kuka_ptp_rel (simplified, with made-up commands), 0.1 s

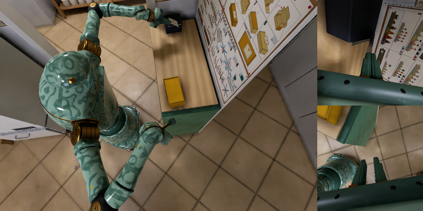R joints 140 67 -113 125 -105 90 -11, 463 -263 140, 25 16 -96, 64 -77 4, 17. L joints 134 90 -122 110 -133 40 117, 594 486 134, 87 1 -49, 49 0 87, 0. Torso joints 224. Base. Camera 469 -402 911, -2 35 -93, 99 -12 -7

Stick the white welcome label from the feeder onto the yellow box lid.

R: PTP_REL {A1 -1.49, A2 -4.87, A3 1.27, A4 -0.79, A5 -1.88, A6 -0.87, A7 8.77}
R: GRIP(12.4)
L: PTP_REL {A1 -0.53, A2 -0.07, A3 0.72, A4 1.83, A5 3.08, A6 -1.00, A7 -3.04}
